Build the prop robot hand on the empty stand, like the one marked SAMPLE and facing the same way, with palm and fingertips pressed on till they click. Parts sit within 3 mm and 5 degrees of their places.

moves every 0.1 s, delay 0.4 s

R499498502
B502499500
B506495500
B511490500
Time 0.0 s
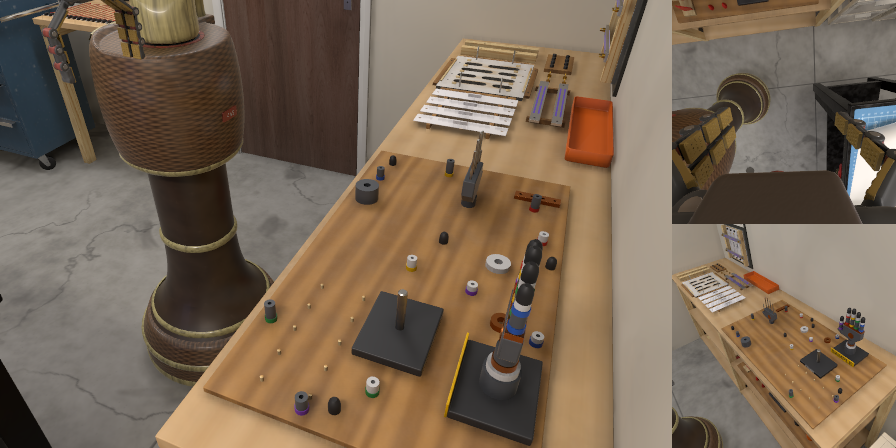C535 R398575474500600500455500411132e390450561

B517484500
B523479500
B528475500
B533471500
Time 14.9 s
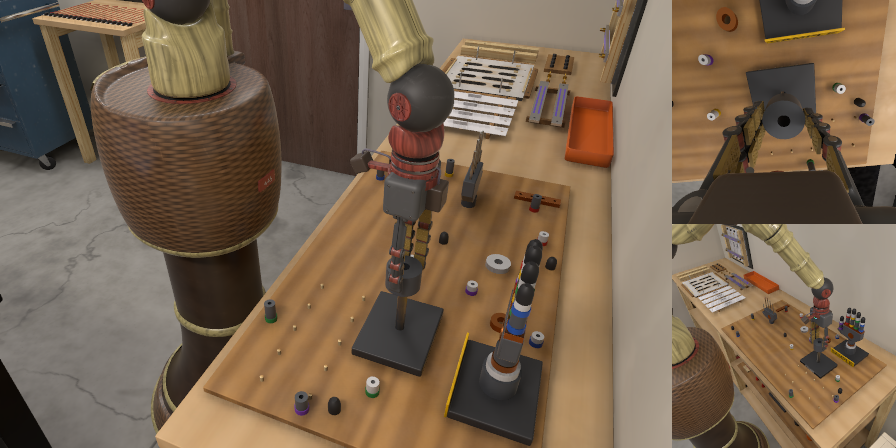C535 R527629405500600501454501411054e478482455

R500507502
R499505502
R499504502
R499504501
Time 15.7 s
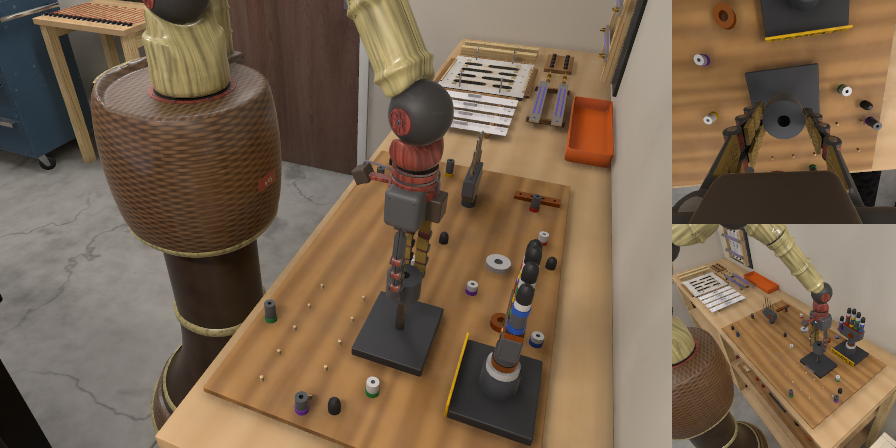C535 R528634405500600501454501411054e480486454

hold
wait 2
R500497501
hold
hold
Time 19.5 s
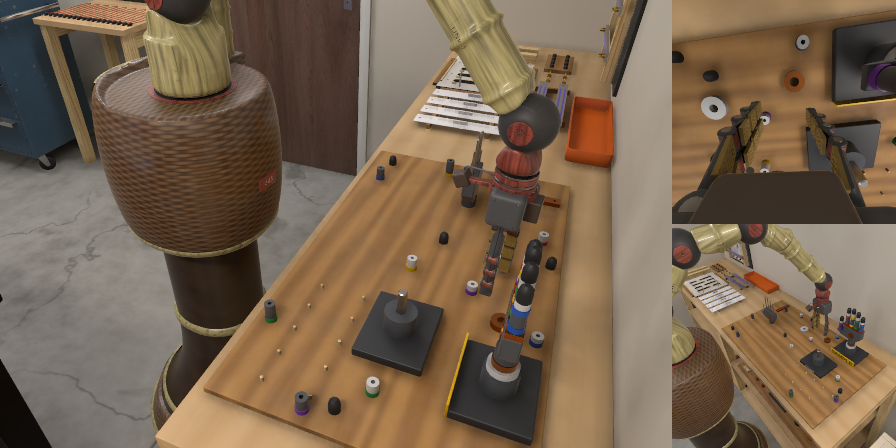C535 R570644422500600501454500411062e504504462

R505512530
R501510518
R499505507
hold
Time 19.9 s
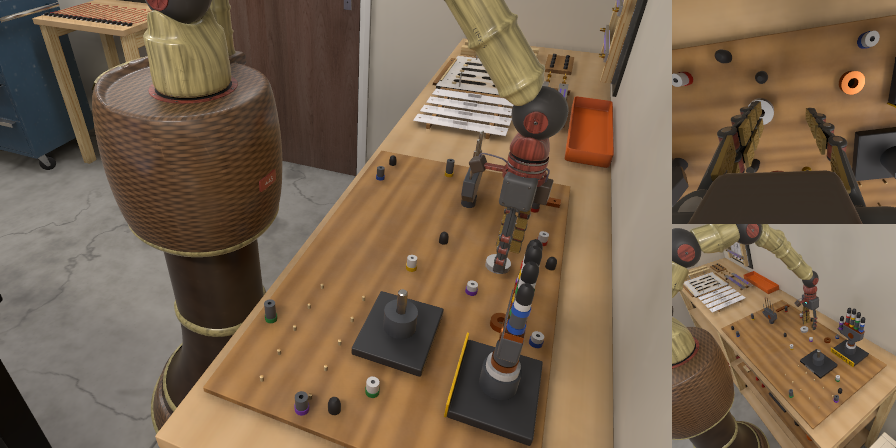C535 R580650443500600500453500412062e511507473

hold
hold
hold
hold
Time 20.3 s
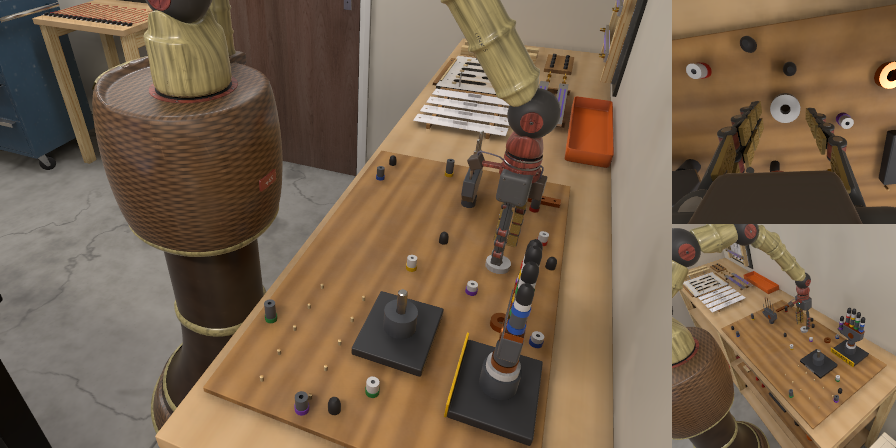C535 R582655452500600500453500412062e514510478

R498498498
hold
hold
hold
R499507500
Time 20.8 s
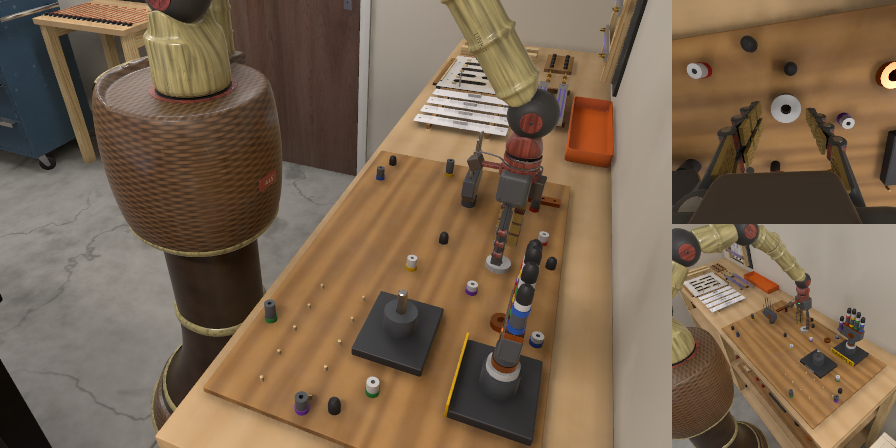C535 R582655452500600500453500412062e514509478

R499515499
R498518499
R499512499
R498505500
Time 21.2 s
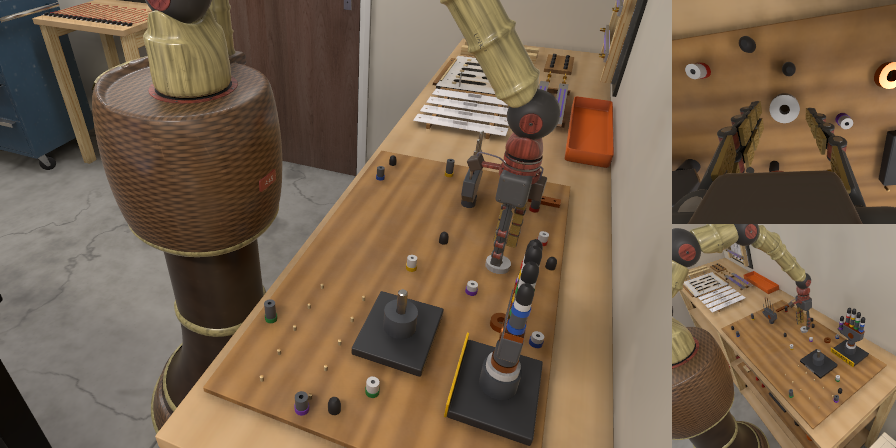C535 R582655451500600500453500412062e514509477

hold
hold
R498498500500500500479
hold
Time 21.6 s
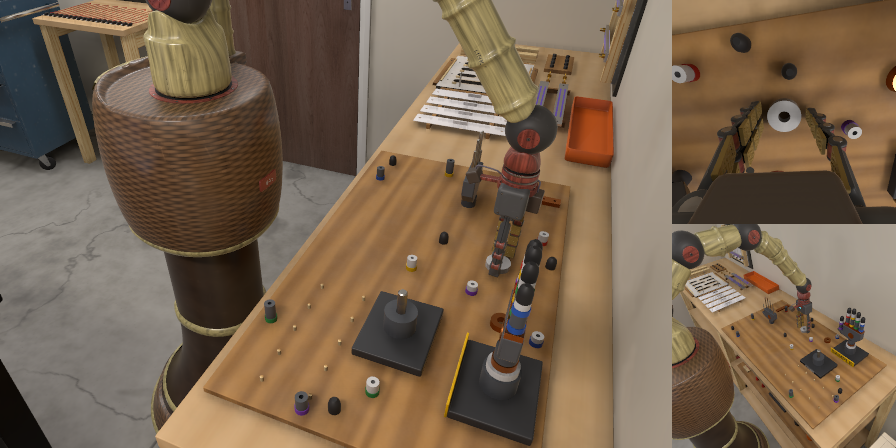C535 R582662451500600500453500412062e515514476

hold
hold
hold
hold
hold
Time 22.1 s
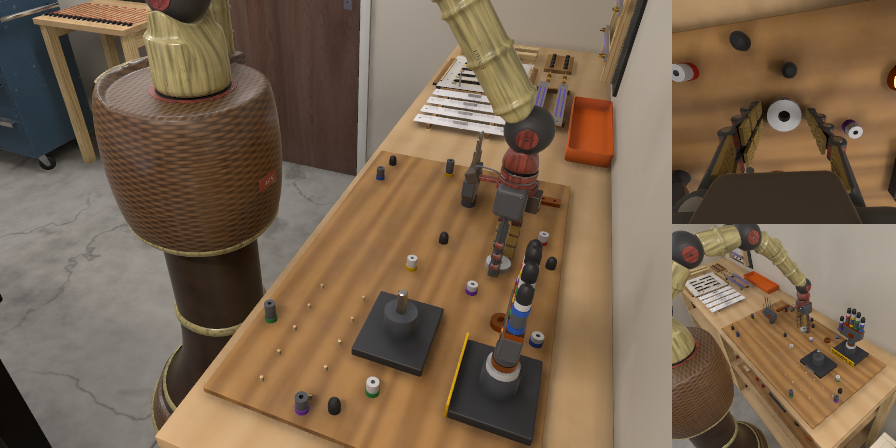C535 R581662451500600500453500412062e515515476

hold
hold
hold
hold
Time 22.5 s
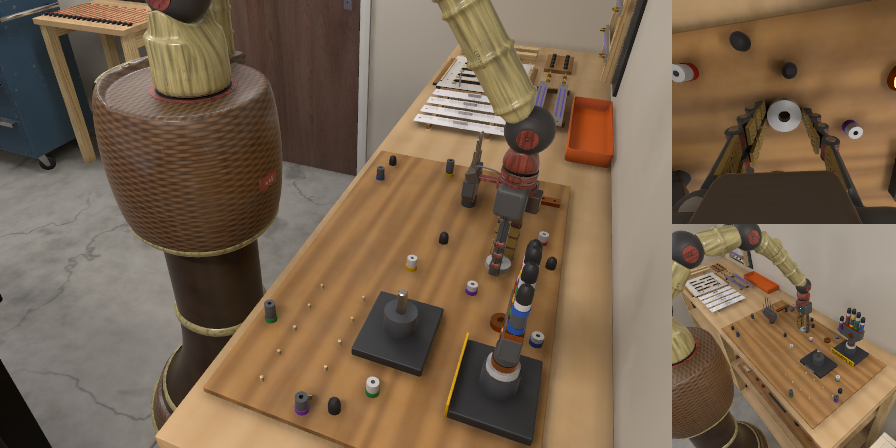C535 R581662451500600500453500412047e515515476

hold
R497489498
R494478496
R486469488
R476467480
R468468473
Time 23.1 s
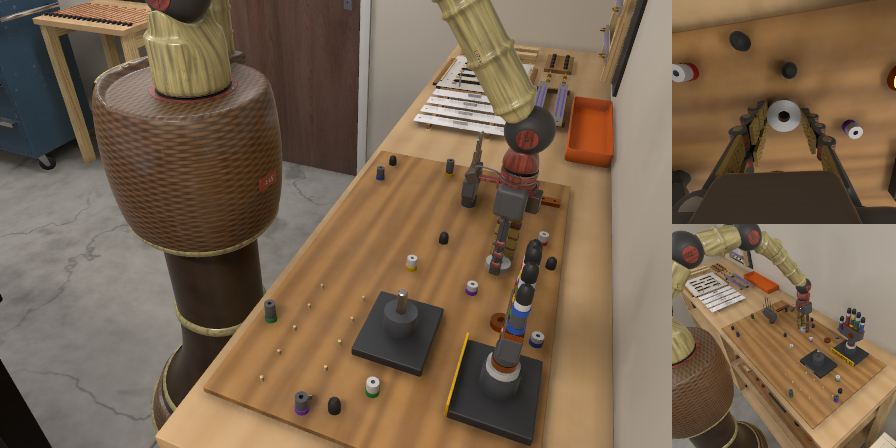C535 R581662451500600500453500412045e515515476

R464470471
R462474470
R462476469
R461477468
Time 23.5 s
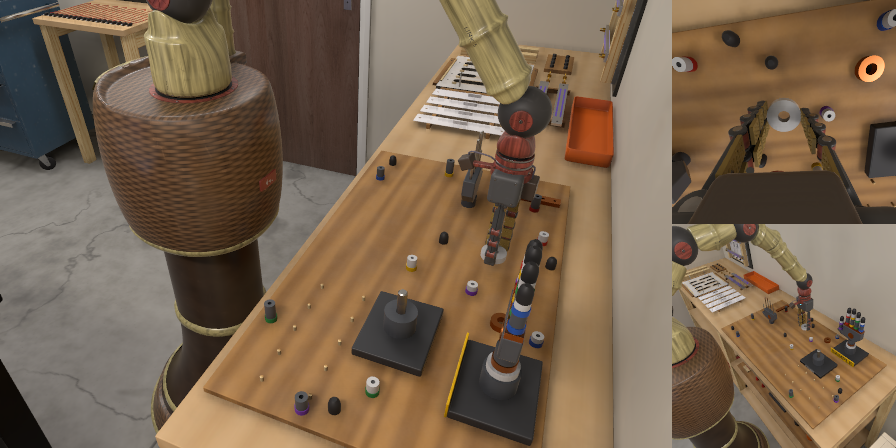C535 R575650446501600500453501411045e510505475

R460479467
R459481467
R459484467
R459487467
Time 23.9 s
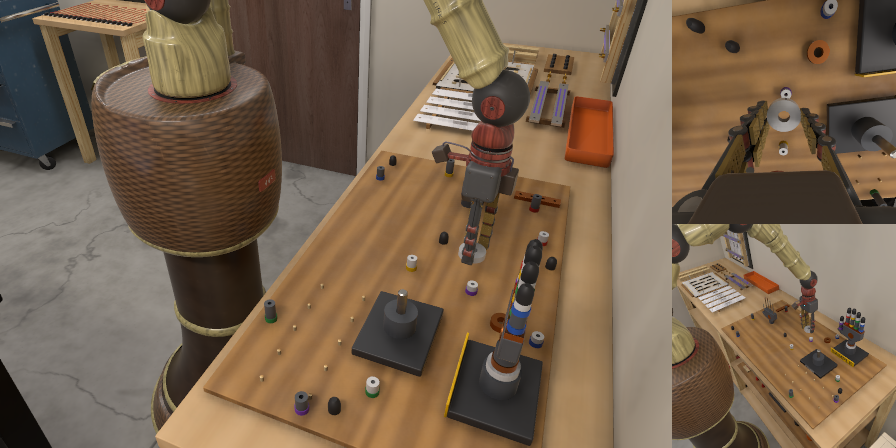C535 R560640433501600501453501412045e500494469

R459490467
R463494470
R469496474
R477499483
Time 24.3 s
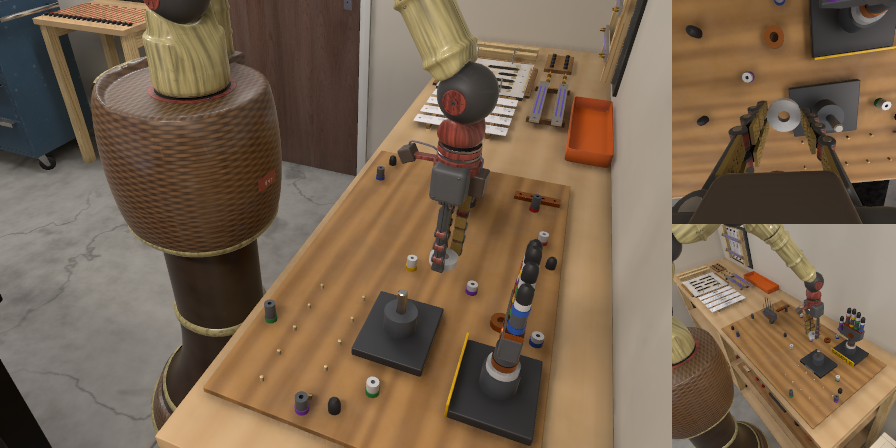C535 R544633419501600501453501412045e489487463

R485499490
R493499496
hold
hold
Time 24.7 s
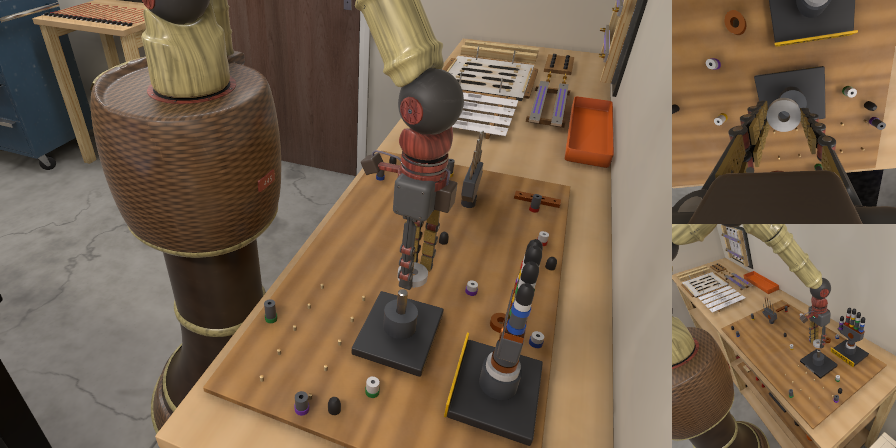C535 R530632407501600501453501412045e481484456

hold
hold
hold
R500499503
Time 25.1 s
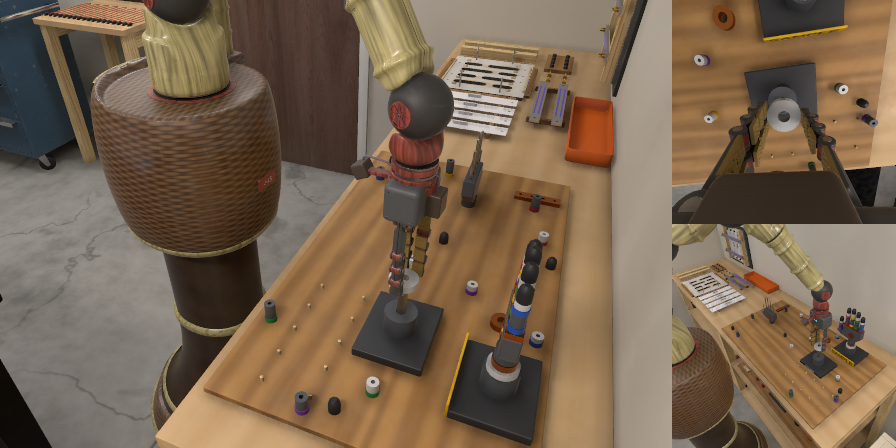C535 R527632405500600500453500412045e479484454

hold
R500498502
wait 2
R499504501
R499509501
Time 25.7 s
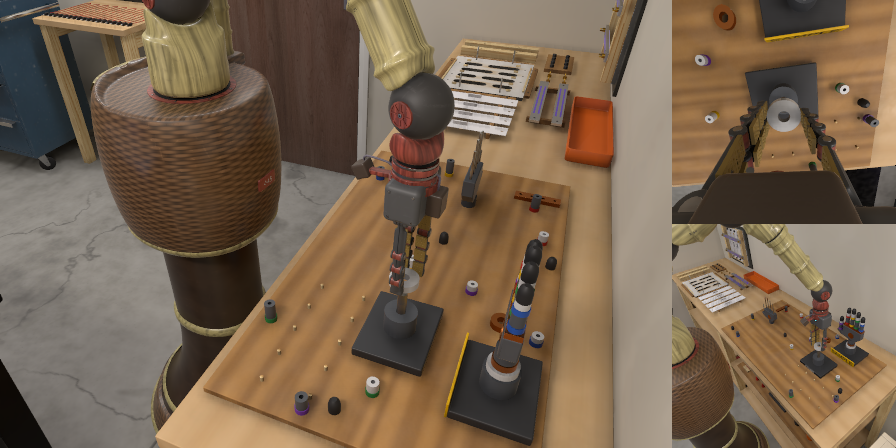C535 R528632405500600500453500412045e479484455

R499510502
R500507501
R499505501
R499504502
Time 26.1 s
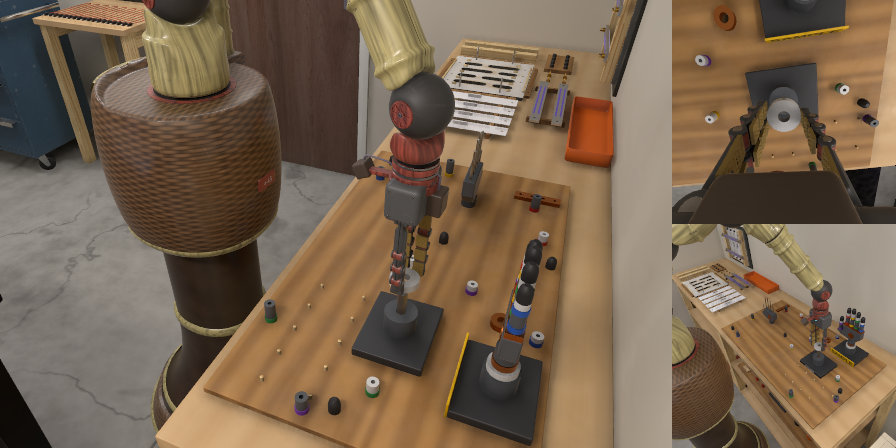C535 R528632405500600500453500412045e479485454

R499504502
R499504501
R499503501
hold
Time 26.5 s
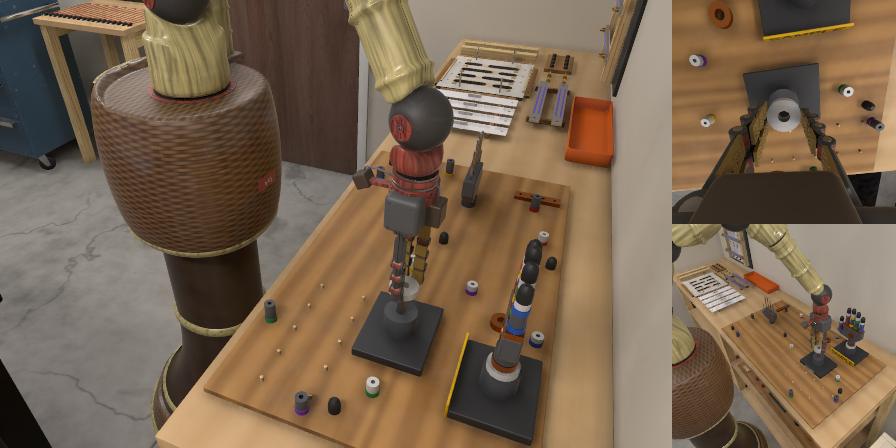C535 R528637405500600500453500412045e480487453

hold
hold
R500505501
R500512501
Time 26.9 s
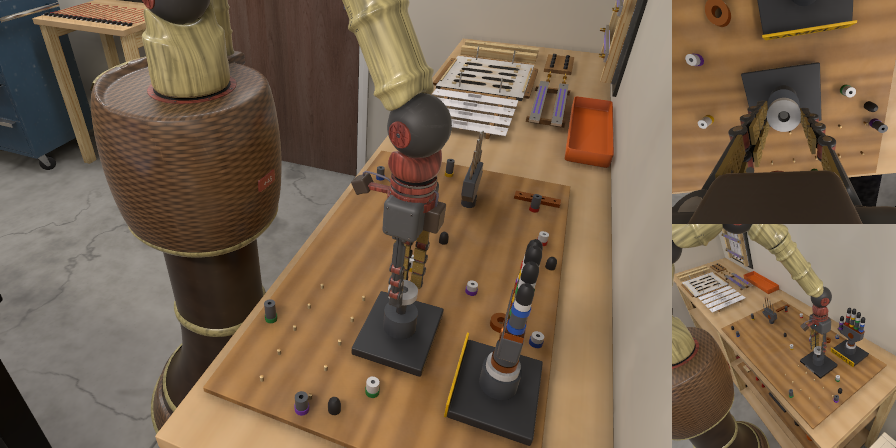C535 R528639405500600500453500412045e481489453

R499518501
R499517501
R499513502
R500507501500501500513
hold
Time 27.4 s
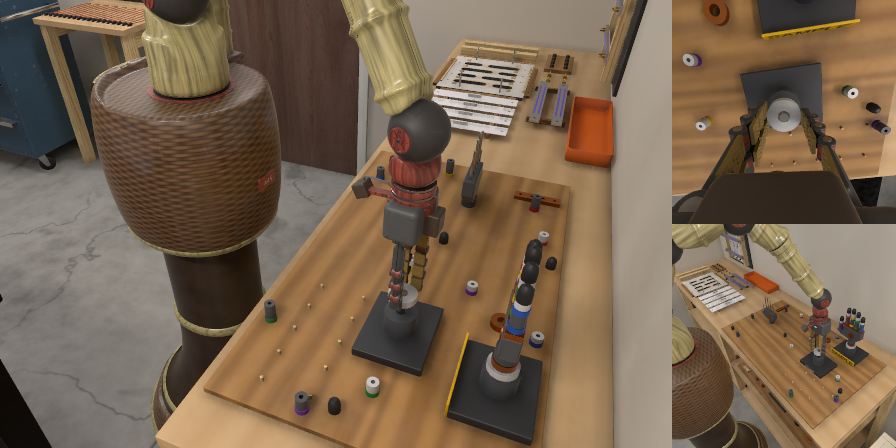C535 R528642405500600501453500412045e482491452

R499499501500500500500
hold
hold
hold
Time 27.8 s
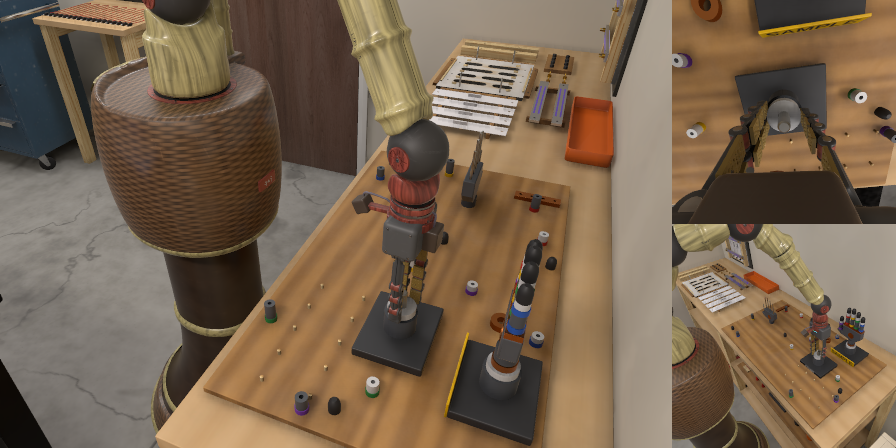C535 R528648405500600501453500412045e484495450

hold
hold
hold
hold
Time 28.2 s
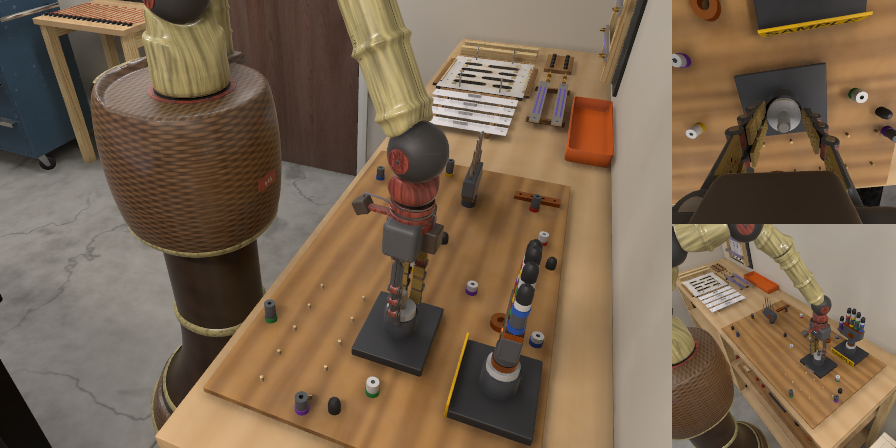C535 R528648405500600501453501412054e484495450

R500489501
R501478501
R509466501
R518463504500499500494
R532469508500497500500
R542481513500496500500
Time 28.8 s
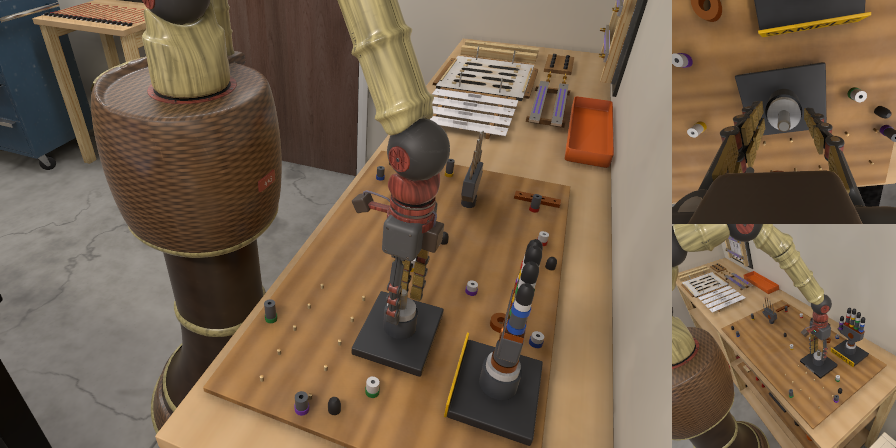C535 R528646405500600501453500412058e484494450

R547497517500495500500
R547508518500494500500
R544518518500493499500
R541523515500493499500
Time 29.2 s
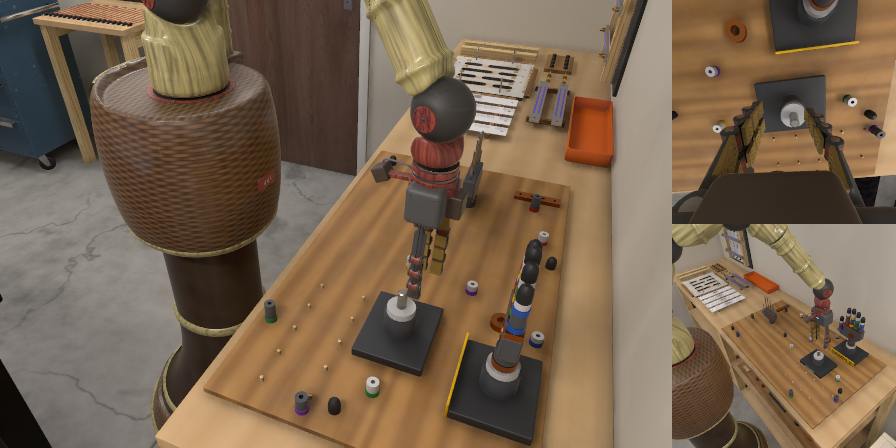C535 R537633407500600500455500411056e483487455

R538528510500494499500
R536531503500495499500
R530530495500495499500
R522526489
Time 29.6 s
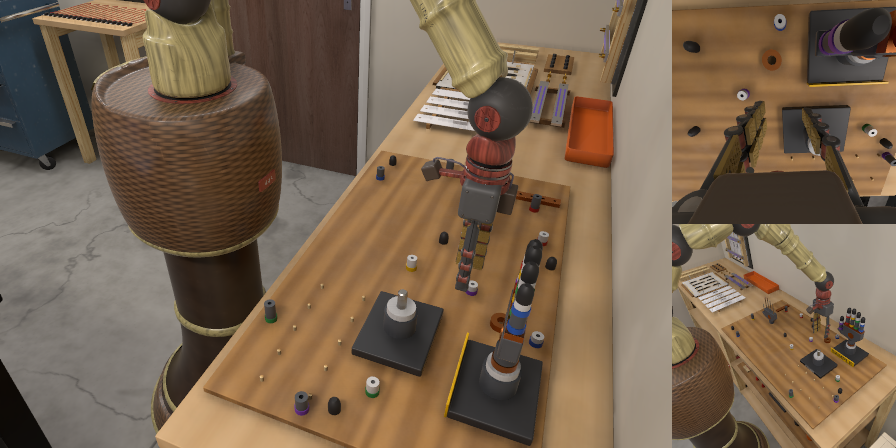C535 R556638414499600500463500407052e494494458

R512518488499498498500
R505510491
R500503495
hold
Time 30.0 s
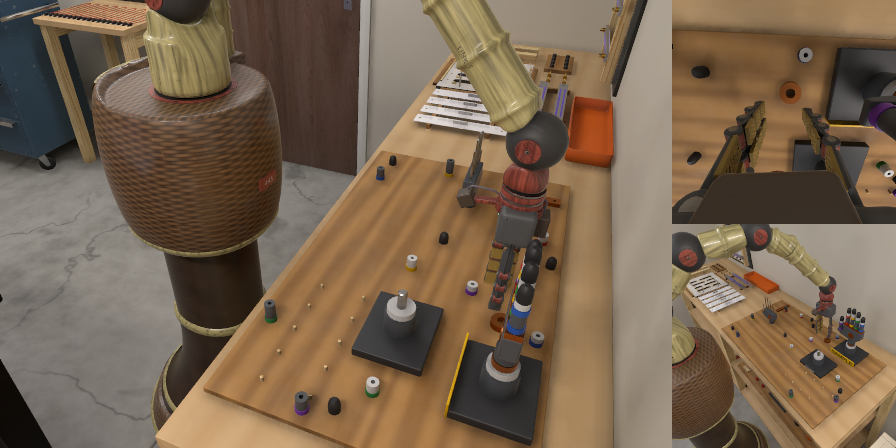C535 R571650414499600501470500405052e505509458

hold
R500498500500499500500
hold
hold
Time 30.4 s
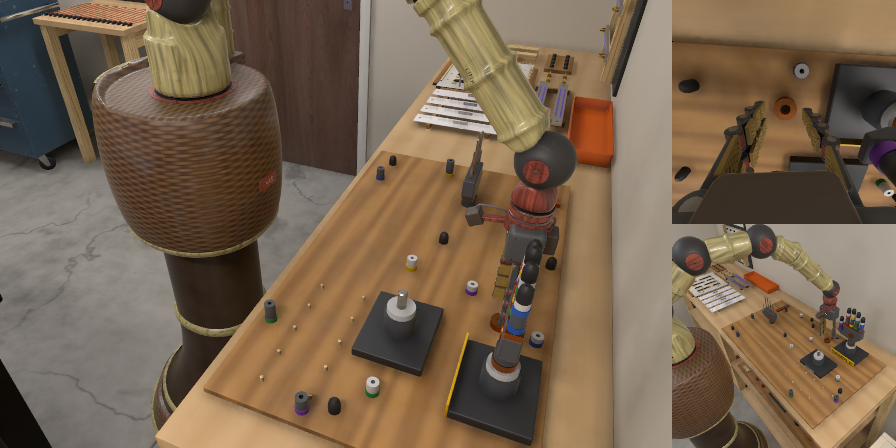C535 R573655411500600500471500404052e507516456

R498499501
hold
R498503500
R499512500
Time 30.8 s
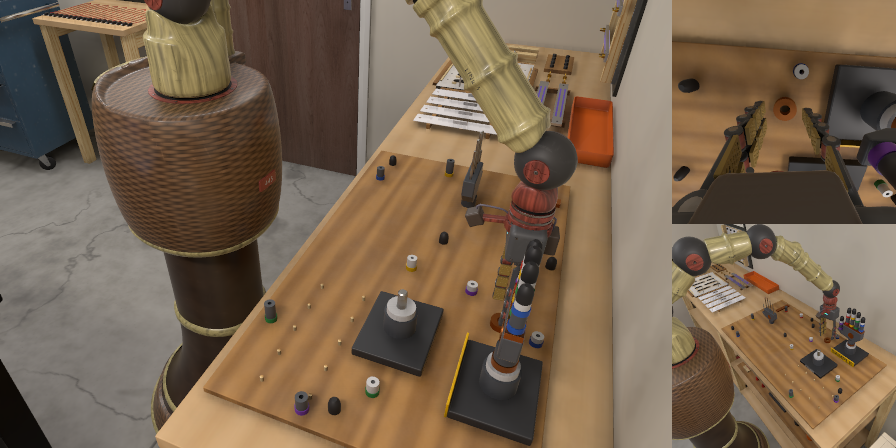C535 R574655411500600500472500404052e507517456

R499517500
R499515500
R499508500
R498503501
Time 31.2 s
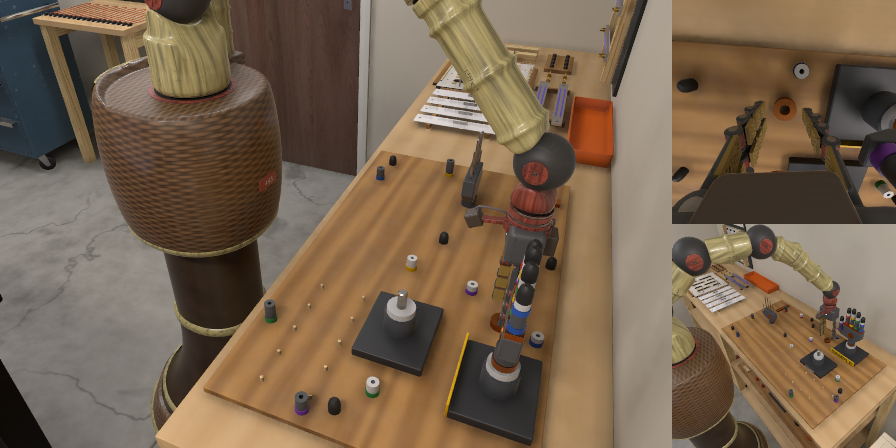C535 R573656411500600500472500404052e507517456

hold
hold
R499498500500500500479
hold
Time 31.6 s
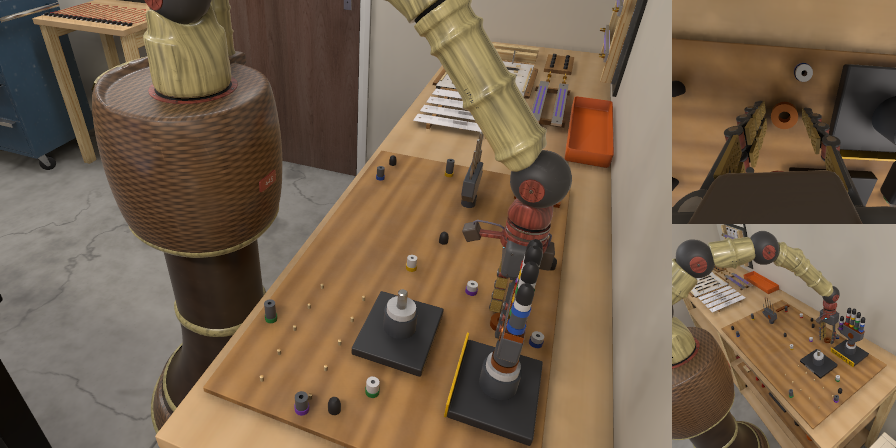C535 R574662411500600500472500404052e508522455

hold
hold
R499498501
hold
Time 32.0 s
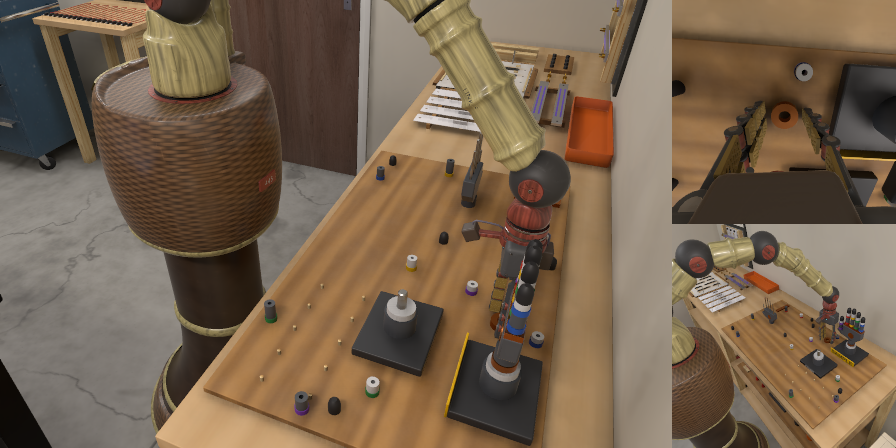C535 R573662411500600500472500404052e508522455

hold
hold
hold
hold
